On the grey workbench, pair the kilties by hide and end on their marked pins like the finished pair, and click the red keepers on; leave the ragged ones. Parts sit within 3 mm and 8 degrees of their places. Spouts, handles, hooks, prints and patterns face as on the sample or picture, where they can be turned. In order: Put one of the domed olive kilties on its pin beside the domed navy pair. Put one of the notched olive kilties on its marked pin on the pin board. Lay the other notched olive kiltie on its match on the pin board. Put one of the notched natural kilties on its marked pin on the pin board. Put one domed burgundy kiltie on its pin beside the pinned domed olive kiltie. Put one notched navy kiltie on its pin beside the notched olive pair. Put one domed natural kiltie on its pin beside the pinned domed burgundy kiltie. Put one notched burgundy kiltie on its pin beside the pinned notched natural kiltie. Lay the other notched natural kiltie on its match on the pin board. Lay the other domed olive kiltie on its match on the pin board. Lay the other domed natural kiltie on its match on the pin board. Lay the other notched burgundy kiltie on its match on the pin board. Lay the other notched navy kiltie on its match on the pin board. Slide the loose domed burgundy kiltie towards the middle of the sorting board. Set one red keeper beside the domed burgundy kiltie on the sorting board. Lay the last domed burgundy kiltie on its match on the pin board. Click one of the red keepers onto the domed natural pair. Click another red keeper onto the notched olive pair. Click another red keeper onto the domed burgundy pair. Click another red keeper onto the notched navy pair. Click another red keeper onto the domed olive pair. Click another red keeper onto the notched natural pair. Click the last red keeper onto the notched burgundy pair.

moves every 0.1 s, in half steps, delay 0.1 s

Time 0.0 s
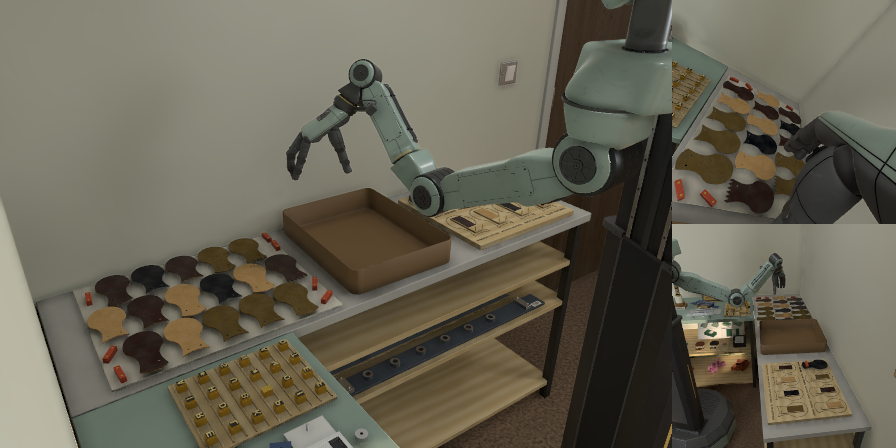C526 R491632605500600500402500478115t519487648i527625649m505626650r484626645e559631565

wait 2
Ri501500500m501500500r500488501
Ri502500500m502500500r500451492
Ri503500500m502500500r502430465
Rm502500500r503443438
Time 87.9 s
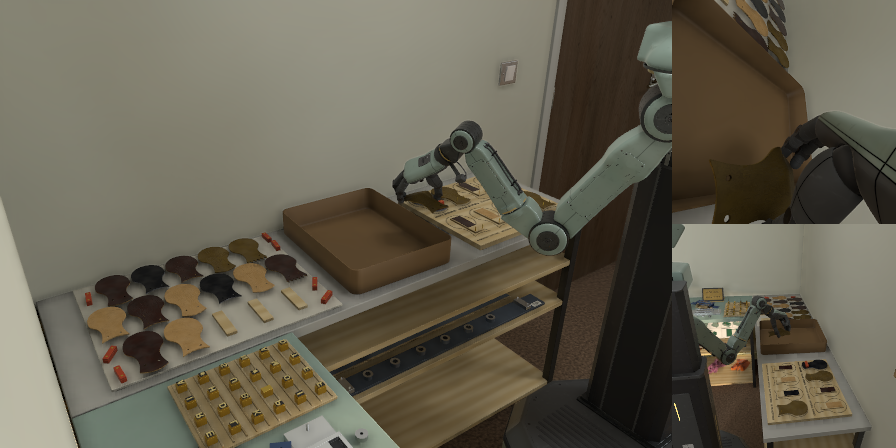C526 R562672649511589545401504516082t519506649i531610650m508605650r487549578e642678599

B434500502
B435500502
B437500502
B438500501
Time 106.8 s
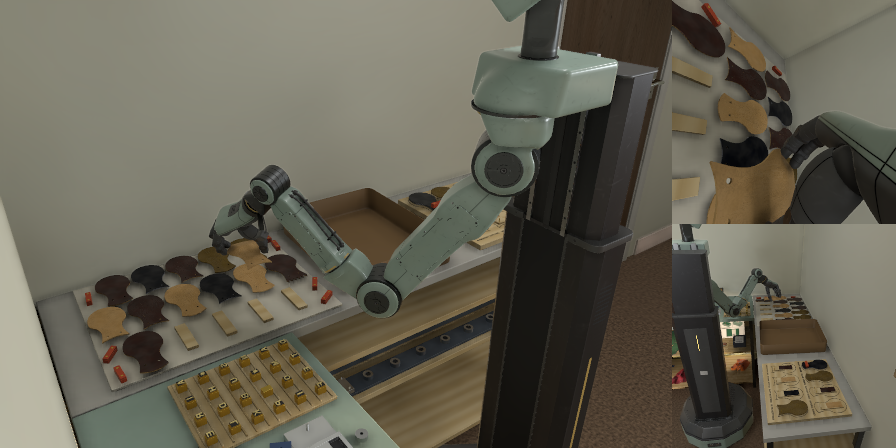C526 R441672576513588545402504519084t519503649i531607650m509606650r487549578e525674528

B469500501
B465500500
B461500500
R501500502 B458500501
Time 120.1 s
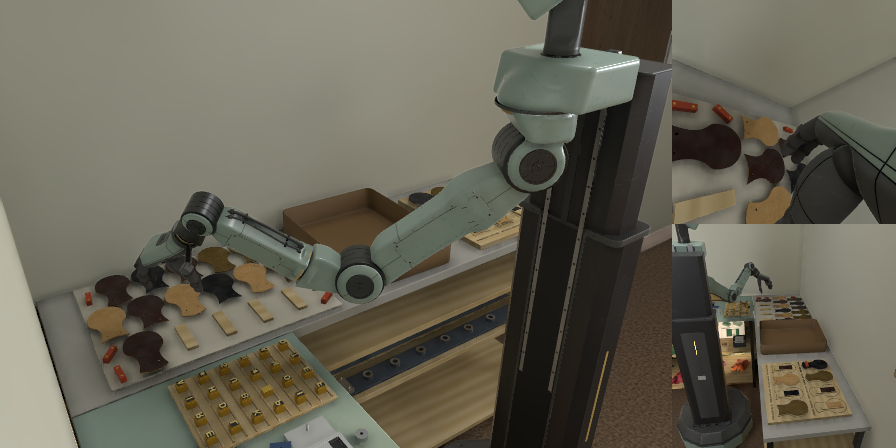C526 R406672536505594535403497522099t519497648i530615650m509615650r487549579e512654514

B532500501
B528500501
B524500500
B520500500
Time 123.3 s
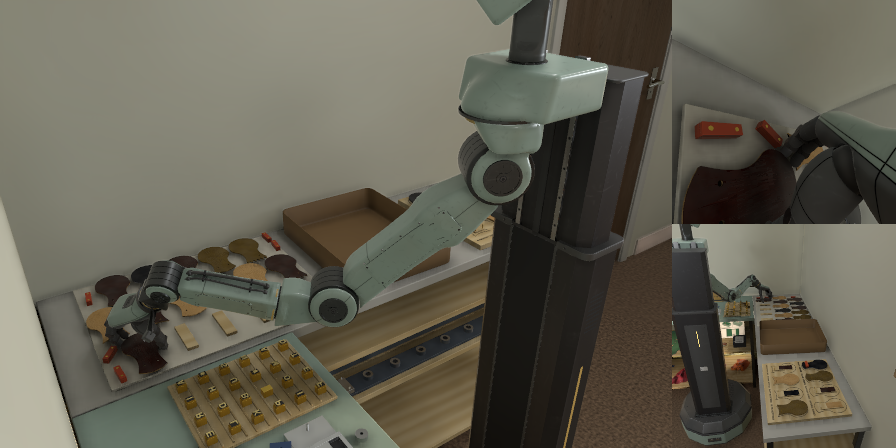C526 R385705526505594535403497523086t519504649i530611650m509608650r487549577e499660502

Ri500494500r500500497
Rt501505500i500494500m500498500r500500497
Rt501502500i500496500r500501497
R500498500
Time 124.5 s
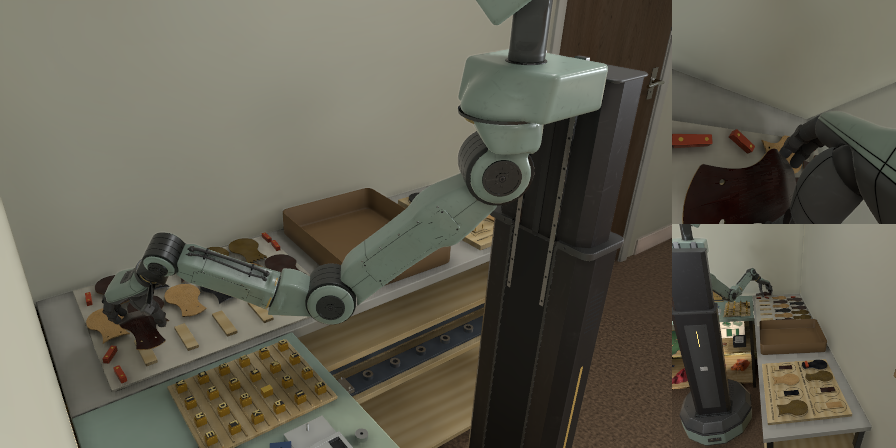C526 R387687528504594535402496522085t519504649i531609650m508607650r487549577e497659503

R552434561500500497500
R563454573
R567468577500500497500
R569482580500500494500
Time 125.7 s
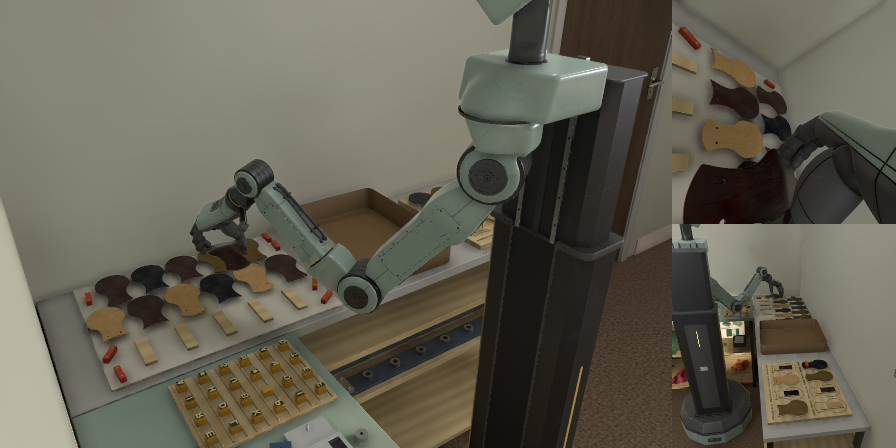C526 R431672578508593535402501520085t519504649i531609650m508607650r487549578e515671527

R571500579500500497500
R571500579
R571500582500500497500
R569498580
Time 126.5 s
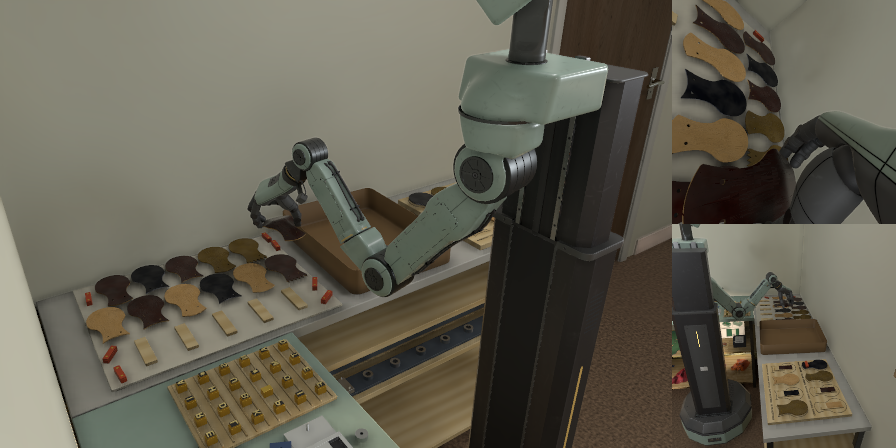C526 R462672615511593536402504519085t519504649i531609650m508607650r487549578e530672545

R571500579
R571500579500500497500
R571498579
R569498580502500499500
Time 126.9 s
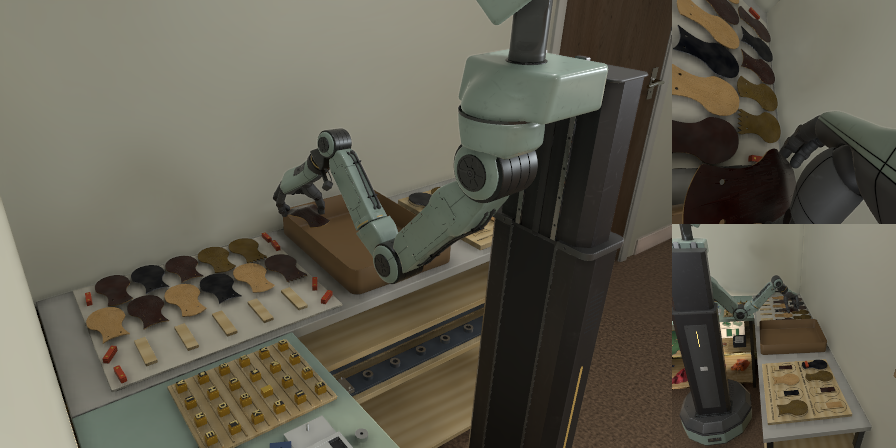C526 R476672630512593536402506519085t519504649i531609650m508607650r487549578e537670554

R571500579500500497500
R571500579500500497500
R571500579
R571498579502500499500
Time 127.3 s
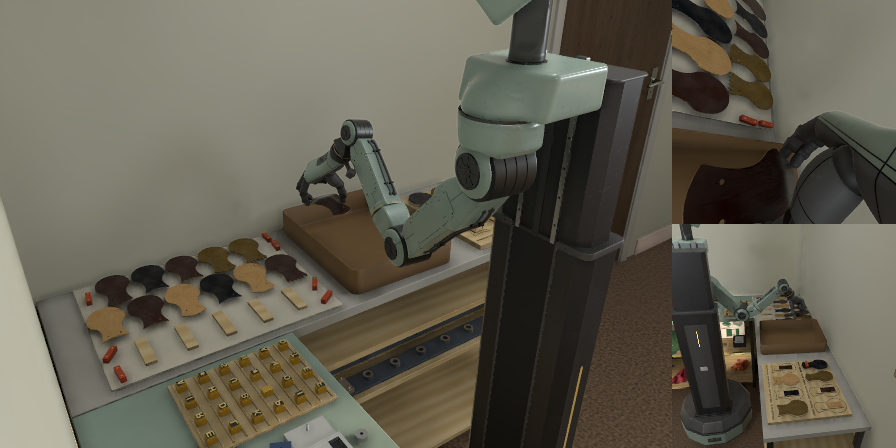C526 R493672651514593535402507518085t519504649i531609650m508607650r487549578e544665564

R571498579
R570498577500498497500
R567500574
R555498561503500497500
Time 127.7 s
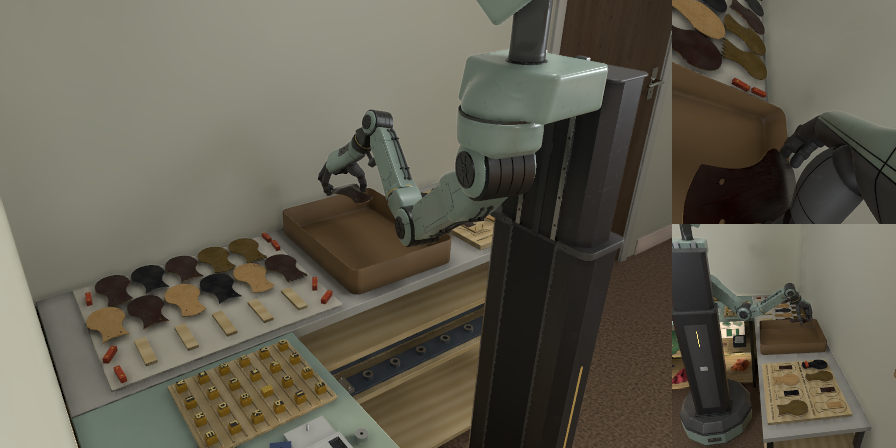C526 R509672669515592535402509517085t519504649i531609650m508607650r487549578e551658575

R541498544
R520498523
hold
hold
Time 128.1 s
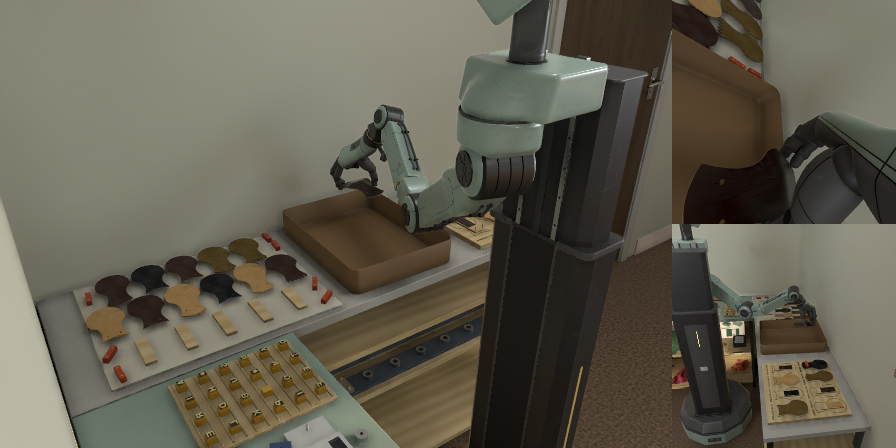C526 R516672677515592536402509518085t519504649i531609650m508607650r487549578e555652581

hold
hold
hold
R499500498
hold
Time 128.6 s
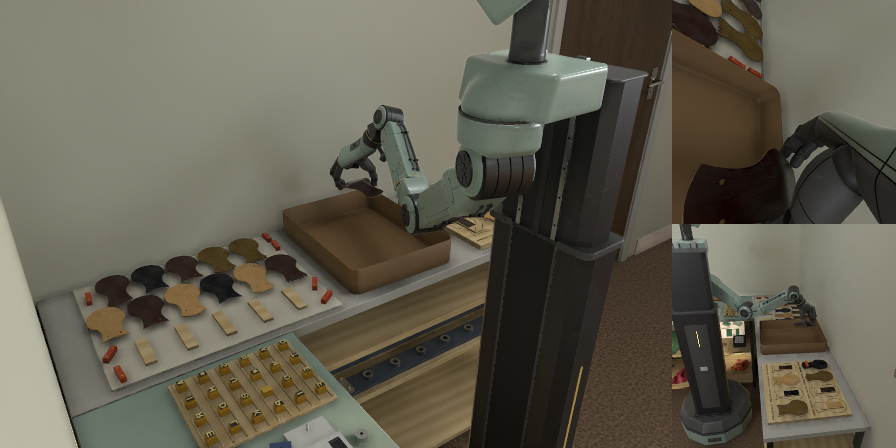C526 R516672677516592536402510518085t519504649i531609650m508607650r487549578e555652580

hold
hold
B498500500
B490500501
R500500500498500501500 B479500501
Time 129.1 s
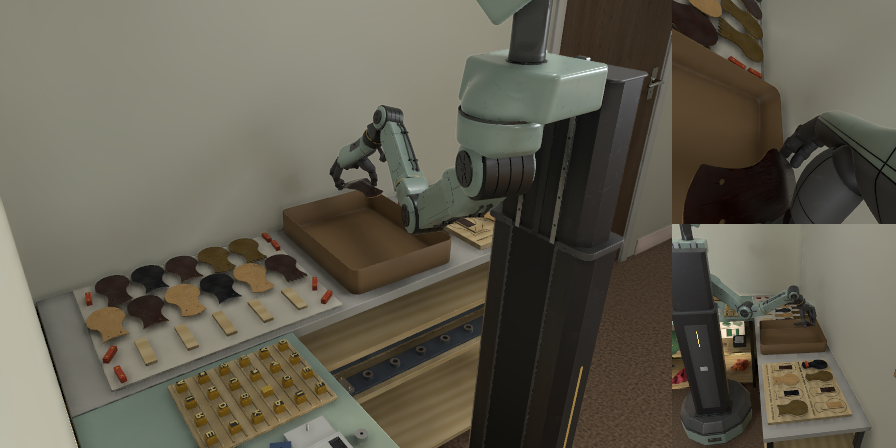C526 R516672677516592537402510518085t519504649i531609650m508607650r487549578e555652580

B468500502
B458500503
B451500503
B447500504
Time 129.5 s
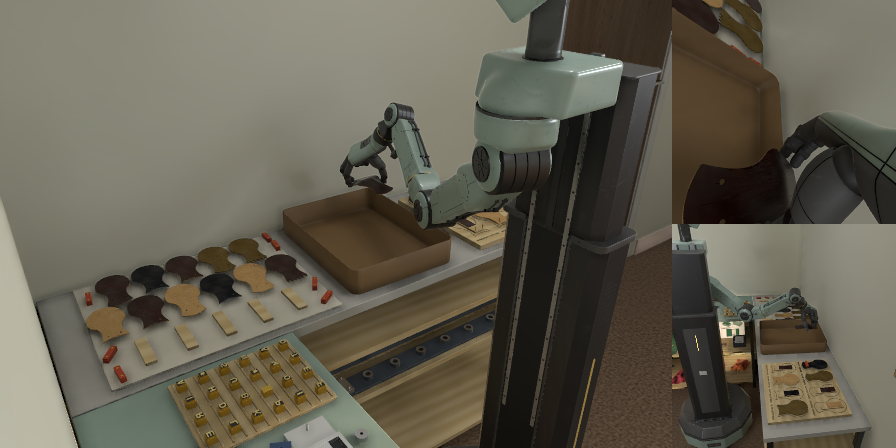C526 R526672684515592536402509517085t519504649i531609650m508607650r487549578e566652588

B445500504
B445500504
B447500504
B451500503
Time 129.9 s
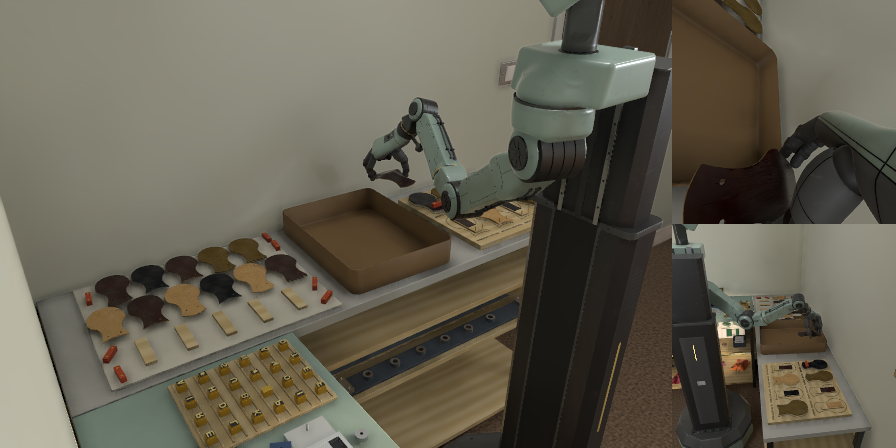C526 R545672697515592536402509516085t519504649i531609650m508607650r487549578e586652601

B458500503
B468500502
B478500502
B489500501
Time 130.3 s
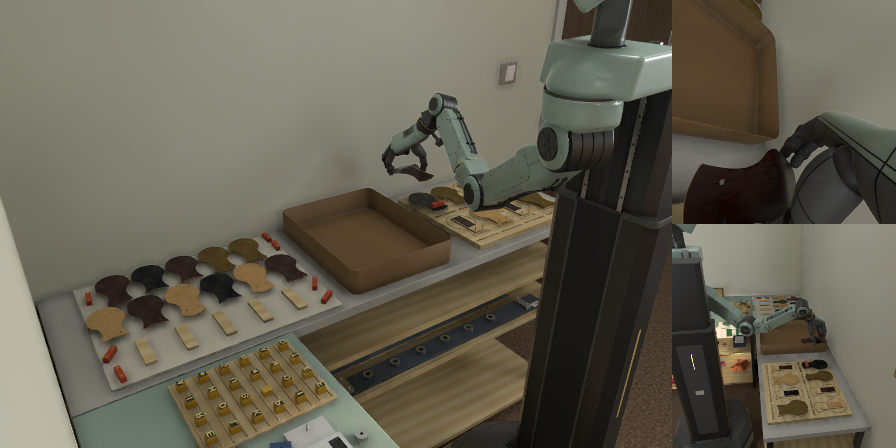C526 R560672707514592536402509515085t519504649i531609650m508607650r487549578e601652611

B494500500
B489500498
B478500497
R508500503 B466500497
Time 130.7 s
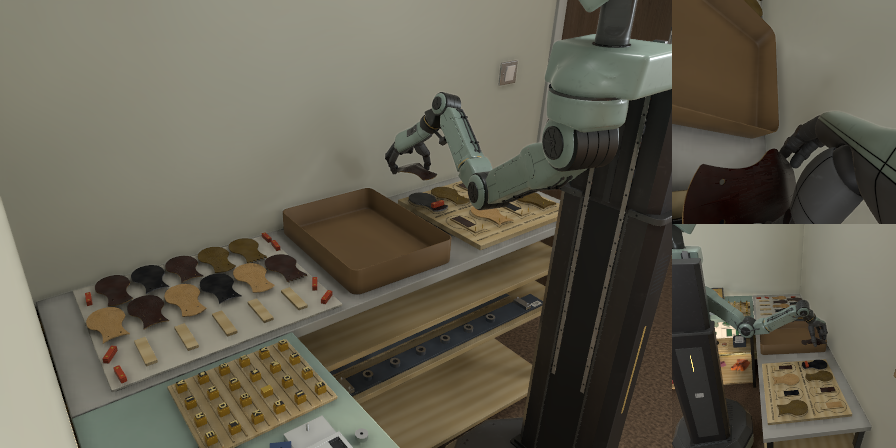C526 R562672709514592536402509515085t519504649i531609650m508607650r487549578e605652614

B457500497
B451500496
B447500496
B445500496
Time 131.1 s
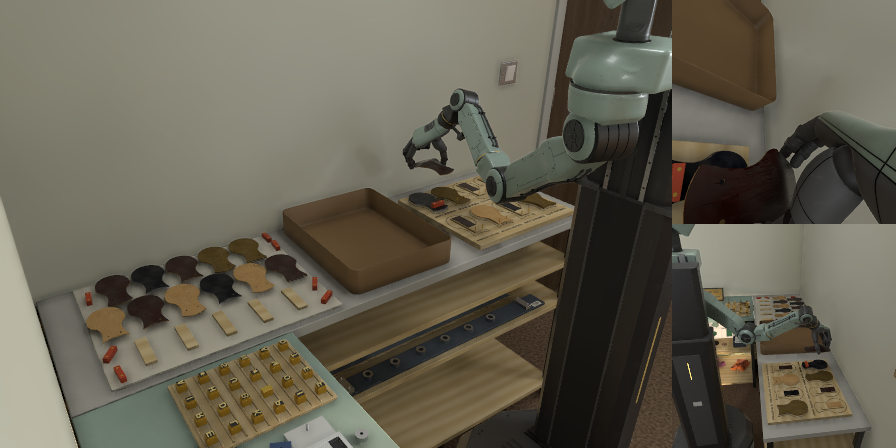C526 R580672720515592536402509516085t519504649i531609650m508607650r487549578e620652624

B445500496
B448500495
B453500496
B460500497
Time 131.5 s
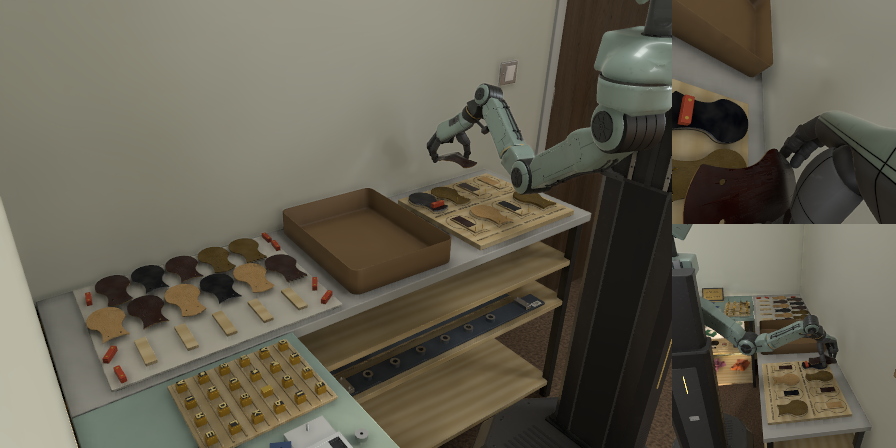C526 R599672733515592536402509517085t519504649i531609650m508607650r487549578e641652638

B469500498
B480500498
B491500499
hold
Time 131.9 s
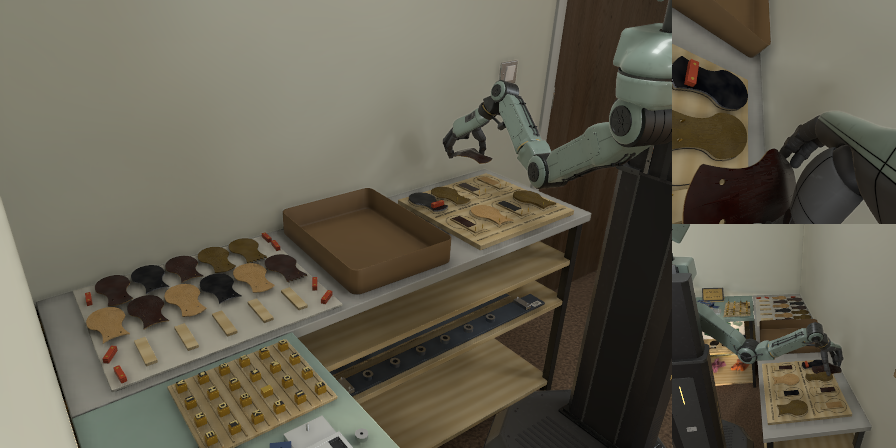C526 R616672743515592536402509518085t519504649i531609650m508607650r487549578e654652646

hold
hold
hold
R511518504501500502500
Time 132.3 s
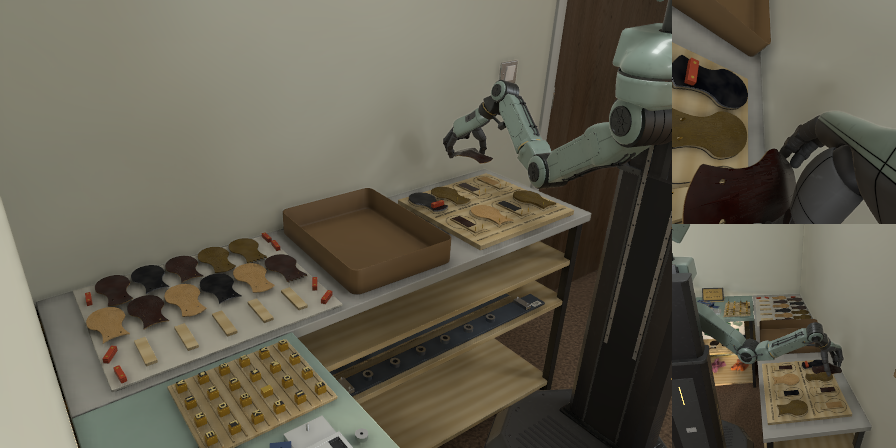C526 R615672743515592536402509518085t519504649i531609650m508607650r487549578e654652646

R517538504501502504500
R515562503504504507500
R513576502505504509500
R507578499504502507500
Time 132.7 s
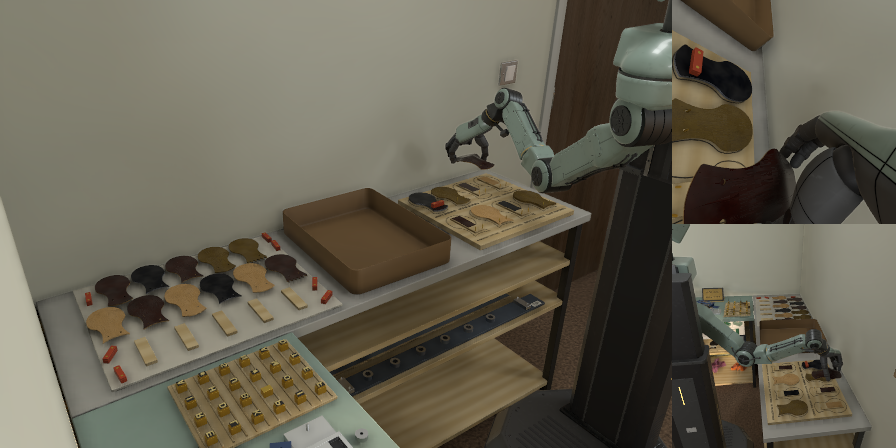C526 R618680744513592537402506520085t519504649i531609650m508607650r487549578e657656643

R503570500504502505500
R500556500
R500538500
R500516500
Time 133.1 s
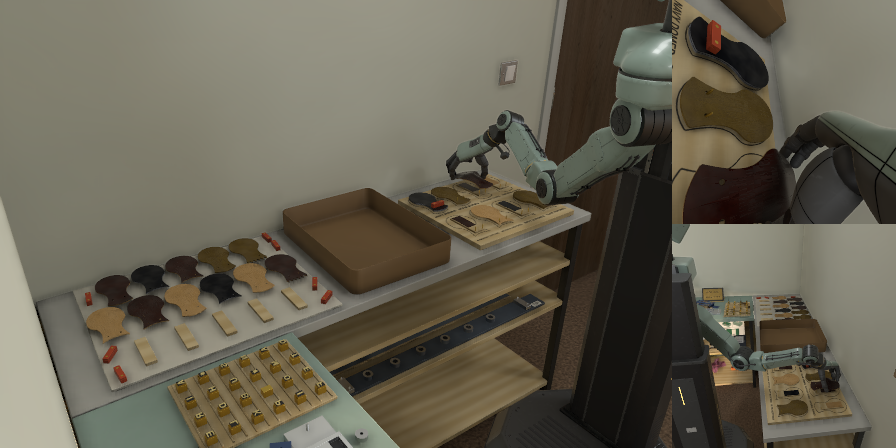C526 R619696744510592538402502521085t519504649i531609650m508607650r487549578e659662638

R502504499
hold
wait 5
R503500500
hold
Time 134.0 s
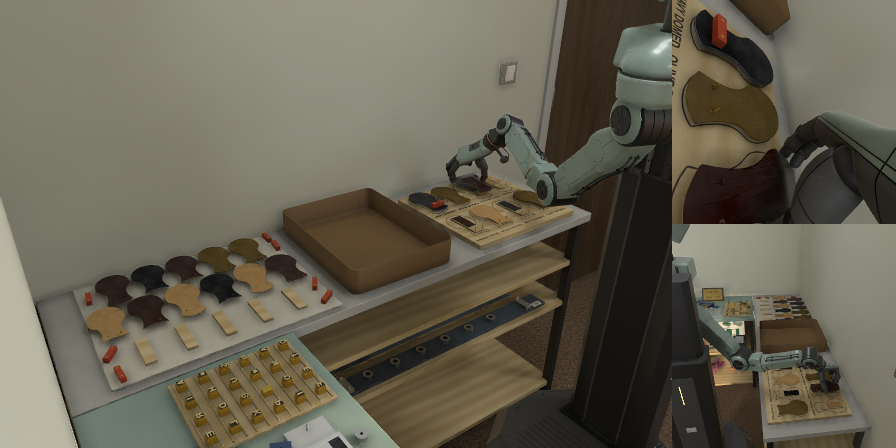C526 R619698744510592539402502521085t519504649i531609650m508607650r487549578e659663638

R500500500
hold
hold
R496502498
R496504498
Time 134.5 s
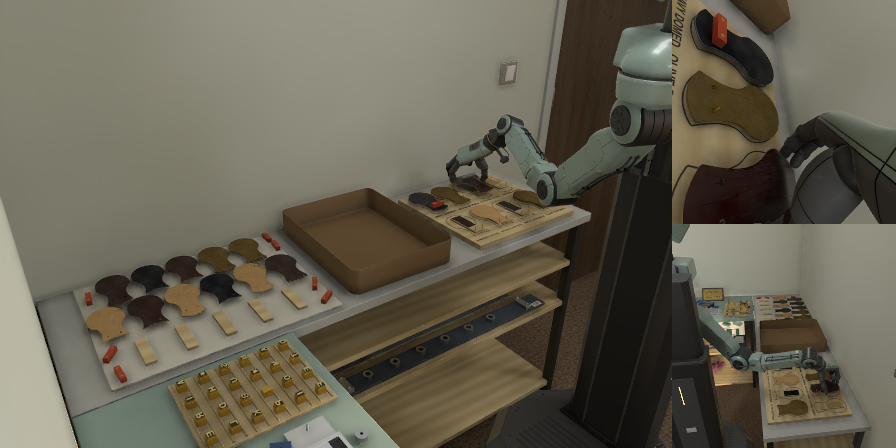C526 R619698744510592539402502521085t519504649i531609650m508607650r487549578e659663638

R499508498
R500512500
R500514500
R500510500
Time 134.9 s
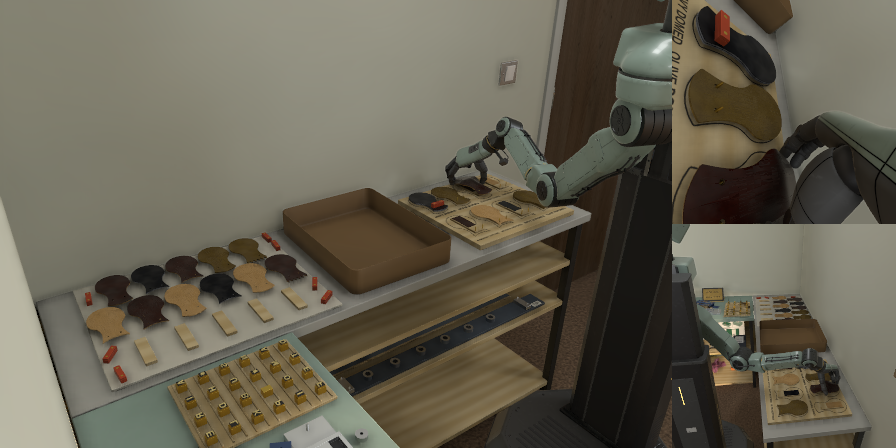C526 R619700744510592539402502521085t519504649i531609650m508607650r487549578e659663637

R500504497
hold
R500500500
hold
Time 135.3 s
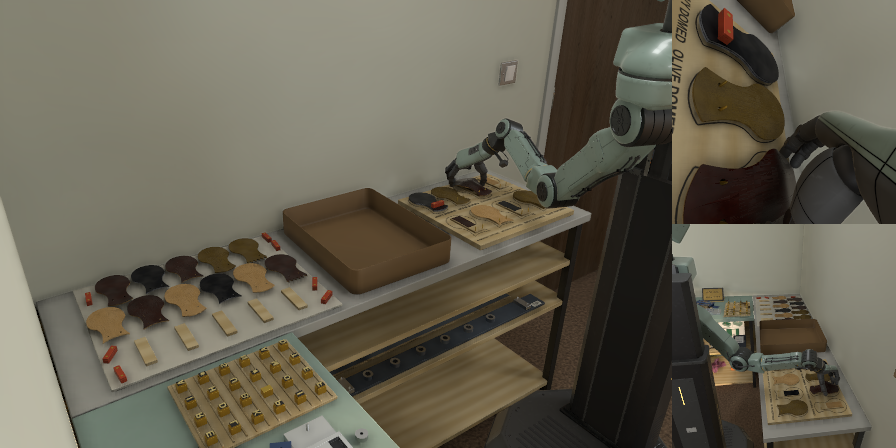C526 R618701744510592539402502521085t519504649i531609650m508607650r487549578e659664637

hold
R501502502498498504500t500501500i500499500
R501504504495498507500t501500500i500499500
R501504504494500508500t500499500i500501500m500501500
R501504504494500508500
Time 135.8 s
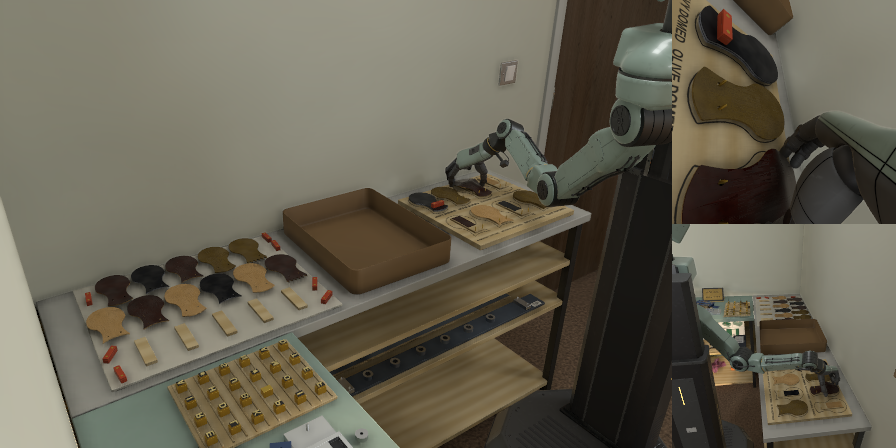C526 R618702744508592538402500520086t519503649i531609650m508607650r487549578e659662638

R501500502t499500500i500501500m500502500
R500494500t500499500i500501500m500502500
R499482498t500496500i500504500m500505500
R499466498t500499500i500501500m500503500
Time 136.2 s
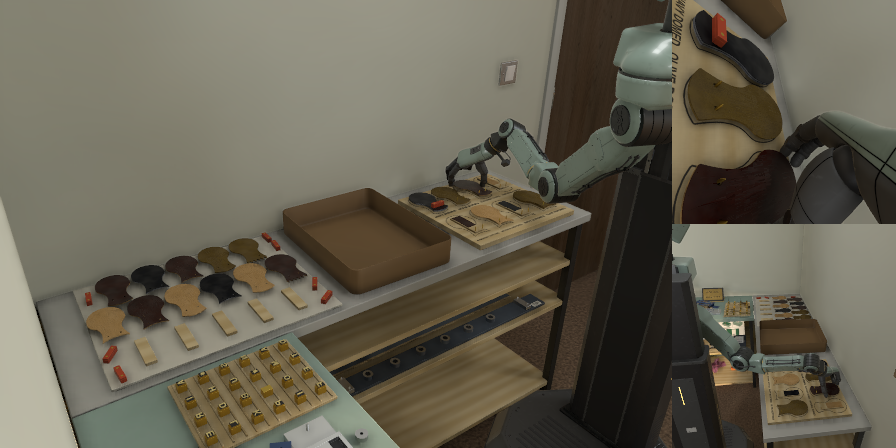C526 R618702744504594535402497520090t519501648i531612650m508609650r487549578e660661639

R497446497t500497500i500503500m500505500r500500501
R493430495
R481420482m500503500r500500501
R466420466
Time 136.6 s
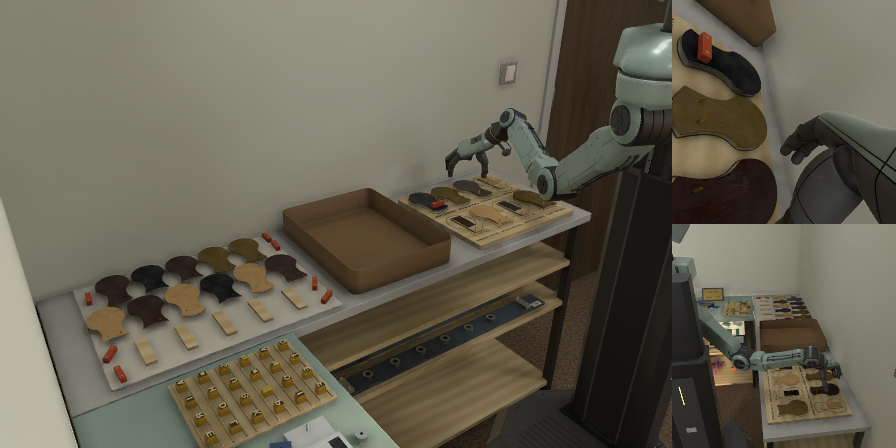C526 R618691744504594535402496520099t519497648i531615650m508614650r487549579e660660641

R448434452
R438450443
R432466437r500500501
R430478434
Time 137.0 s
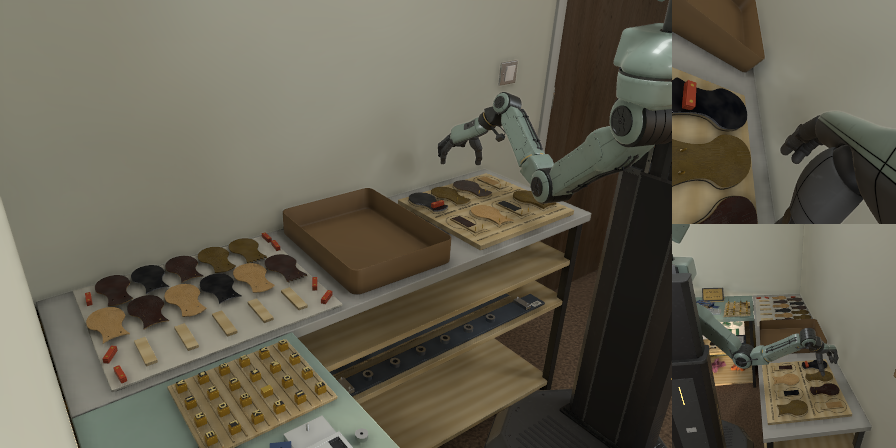C526 R607676734504594535402496520100t519497648i531615650m508615650r487549579e654661638

R428488432
R428494432
R427496431
R427498431
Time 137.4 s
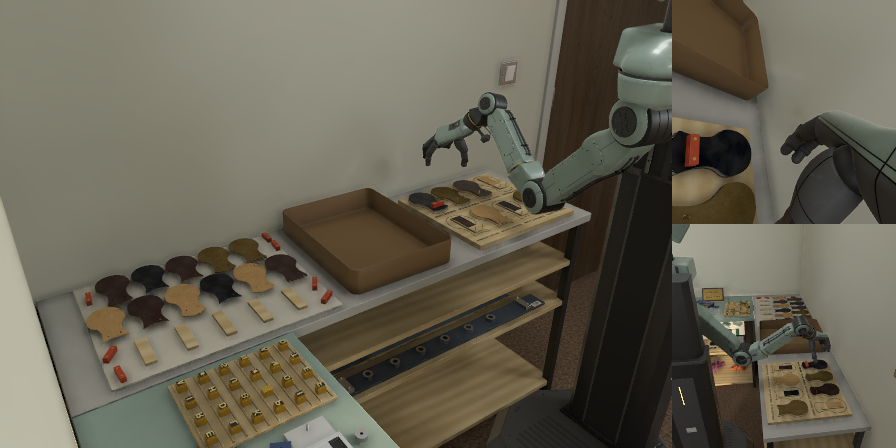C526 R592672719504594535402497521100t519497648i531615650m508615650r487549580e646666631

R428500432
R427502431
R427500431
R429500430500502500500
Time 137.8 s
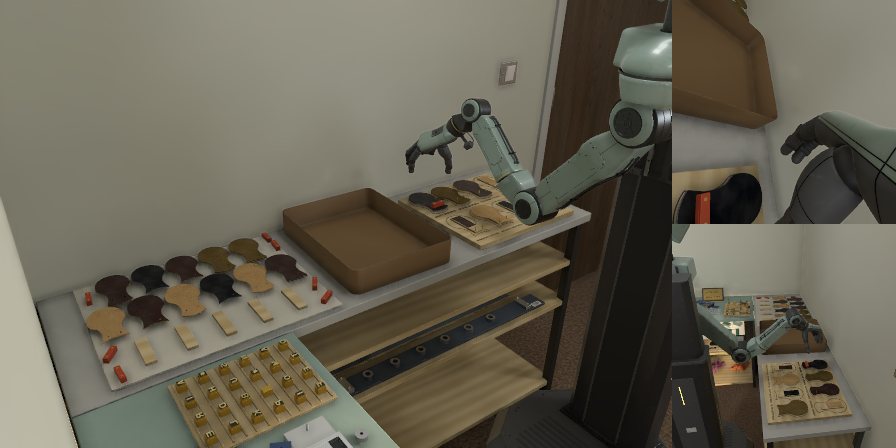C526 R575672703504594535402497521100t519497648i531615650m508615650r487549580e639669622

R428500432
R428498432
R427500431
R427500431
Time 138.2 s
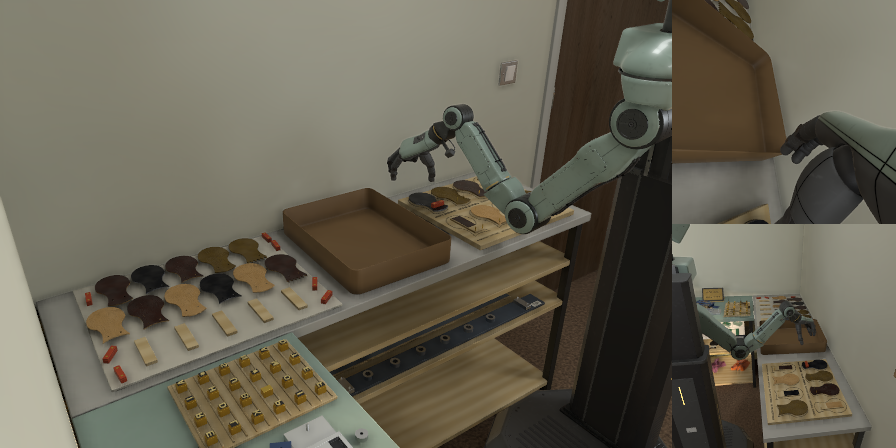C526 R559672688505594535402497522100t519497648i531615650m508615650r487549580e631671614

R430500434
R434500436
R446500446
R459498462
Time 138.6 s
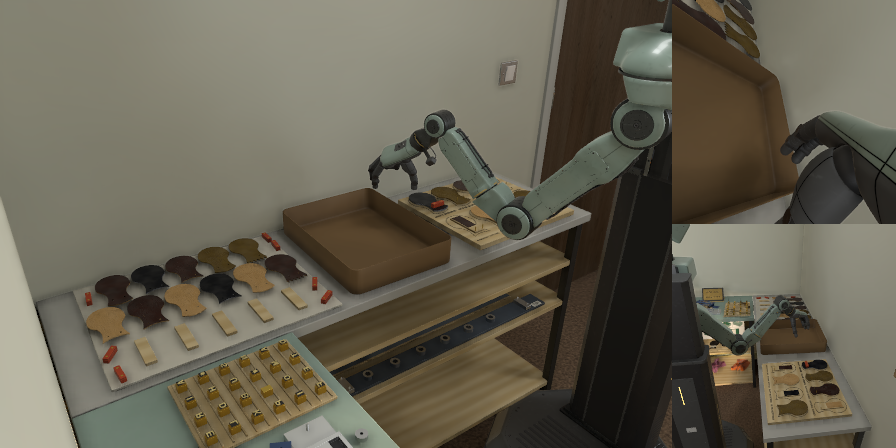C526 R544672672505594535402497522100t519497648i531615650m508615650r487549580e623671607

R479498481
R495500494
hold
hold
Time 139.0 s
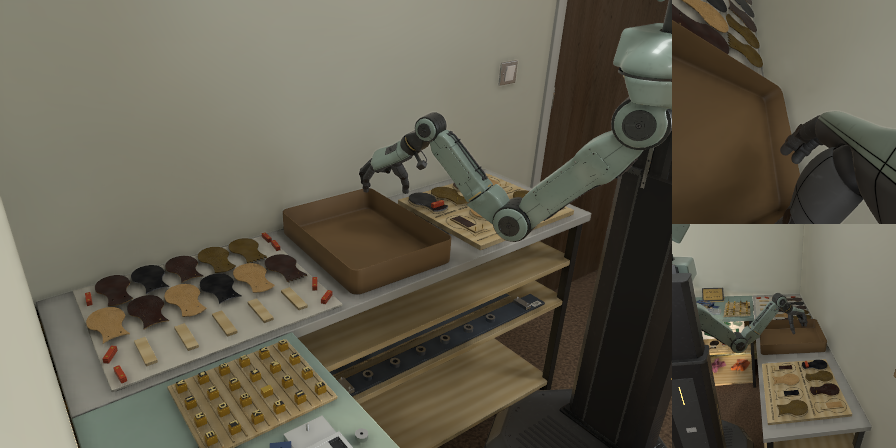C526 R538672667505594535402497522100t519497648i531616650m508615650r487549580e621670605

hold
B504500500
B510500500
B517500500
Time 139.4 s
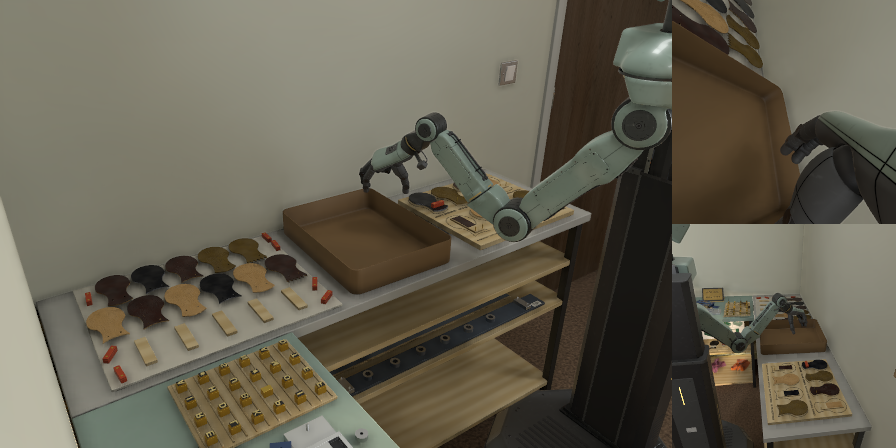C526 R538672667505594535402497522100t519497648i531616650m508615650r487549580e620670604

B525500500
B532500500
B537500501
B542500501
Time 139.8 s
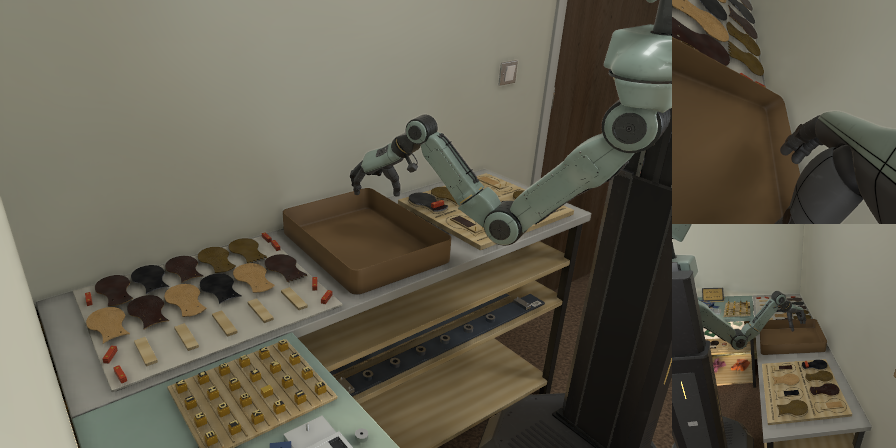C526 R529672661504594535402497522100t519497648i531616650m508615650r487549580e611670599

B548500501
B552500500
B555500501
B558500501
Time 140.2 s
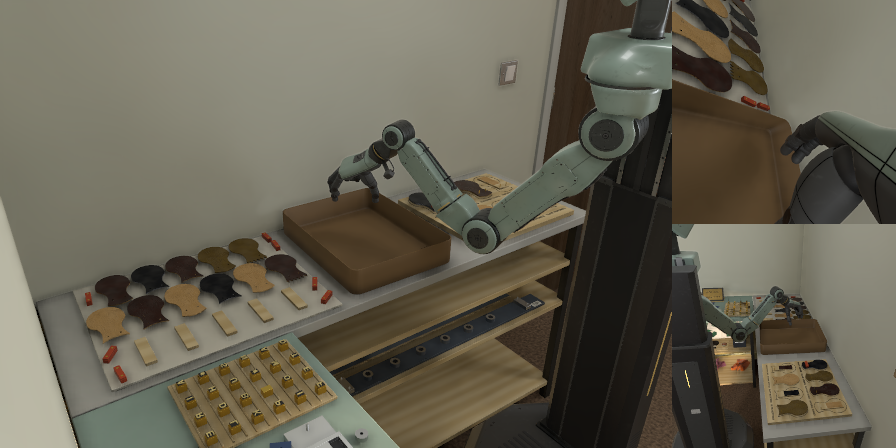C526 R511672650504594535402497521100t519497648i531616650m508615650r487549580e594670587

B561500501
B562500500
B562500501
B562500501
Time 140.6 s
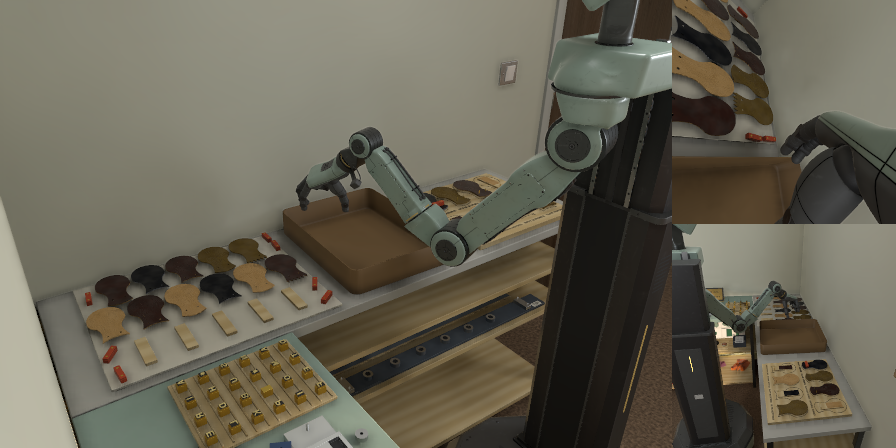C526 R489672635504594535402497521100t519497648i531616650m508615650r487549580e571670573

B561500501
B559500500
B555500500
B552500501
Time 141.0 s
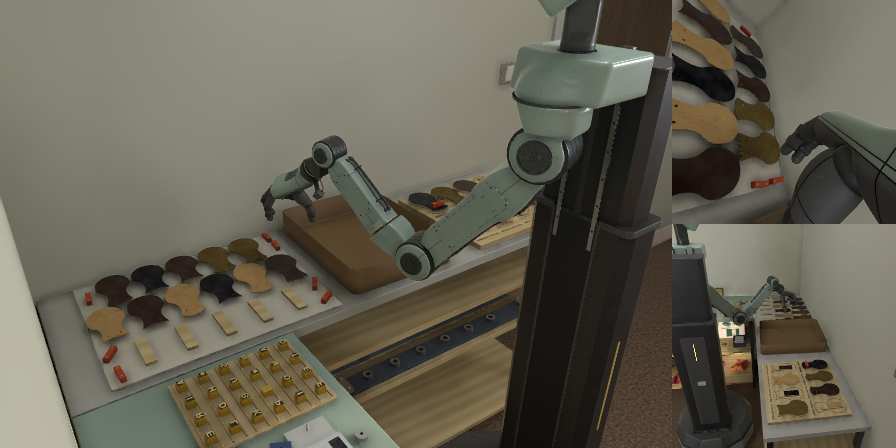C526 R465672619504594535402497521100t519497648i531616650m508615650r487549580e548670558

B548500501
B543500501
B537500500
B531500500
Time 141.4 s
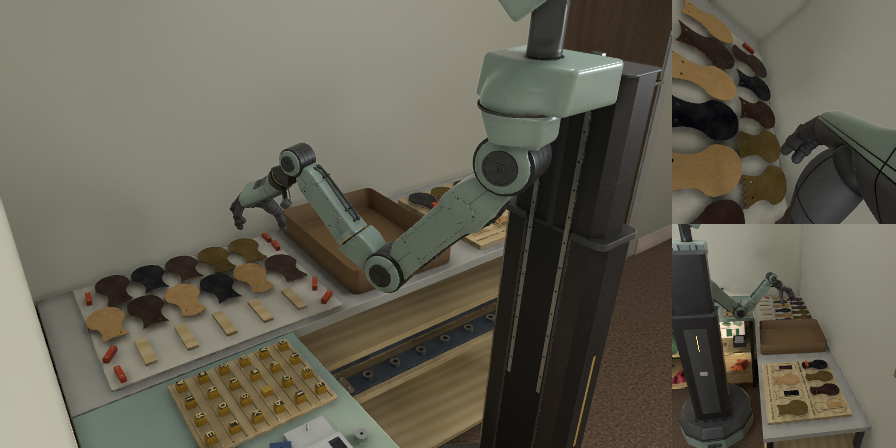C526 R449672609504594535402497521100t519497648i531616650m508615650r487549580e530670546

B524500500
B517500500
B511500500
hold
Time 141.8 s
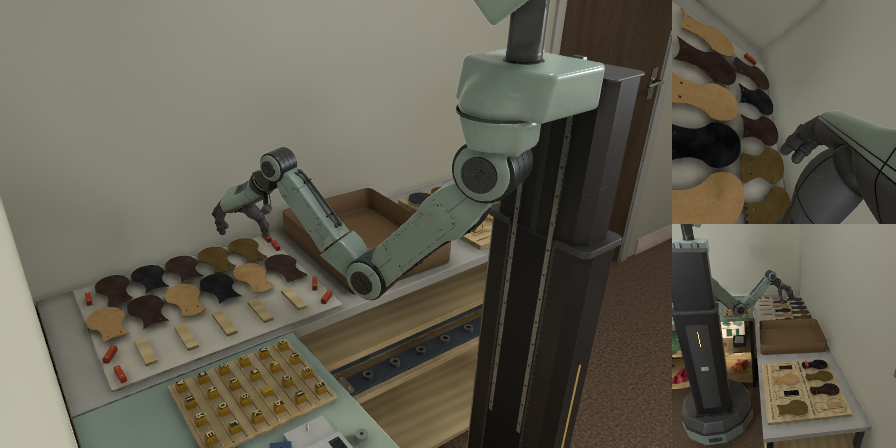C526 R437672601504594535402497521100t519497648i531616650m508615650r487549580e521670539

hold
hold
hold
hold
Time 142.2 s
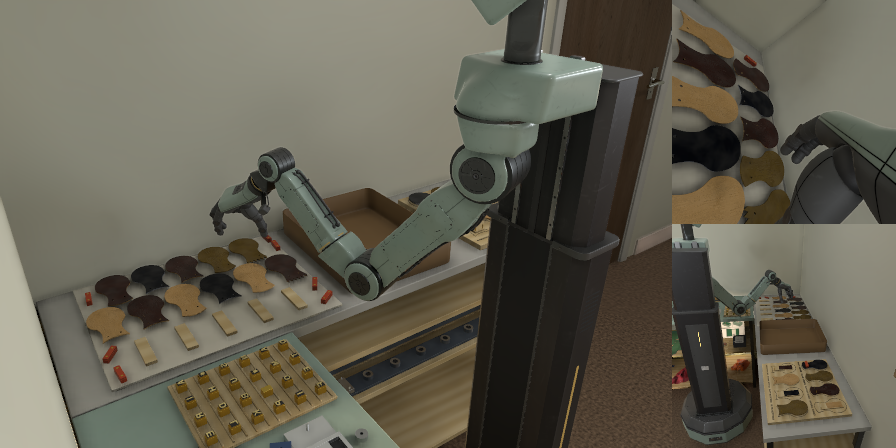C526 R437672601504594535402497521100t519497648i531616650m508615650r487549580e520670539

R495500497
R477500488
R455504478503500500500
R434514467504498499500
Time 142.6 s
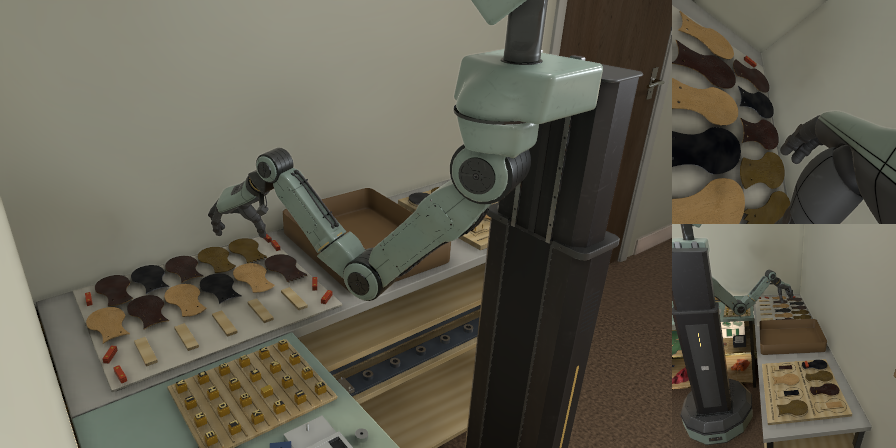C526 R436672600504594535402497521100t519497648i531616650m508615650r487549580e519670538

R423528460504498499500
R438552469506500500500
R460570479504500502500
R484570490
